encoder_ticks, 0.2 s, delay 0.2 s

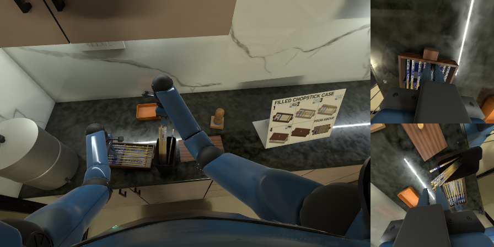R joints -27 33 78 2 -110 137, 562 40 1071, 0 4 -100, -94 33 1, 20. L joints 18 21 59 -2 -78 63, 526 368 850, 0 4 -100, 99 -16 0, 10. Torso joints 833. Base. Head -6 57. Camera 100 -6 1745, 54 -5 -84, -10 -100 0
1739,2428,2933,2070,796,3611,20,2252,2282,2714,2025,1158,2766,10,833,0,0,2048,1983,2701

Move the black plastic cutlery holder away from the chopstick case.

1590,2273,3133,1965,791,3631,40,2234,2212,2914,2022,1046,2684,10,833,0,0,2048,1983,2701
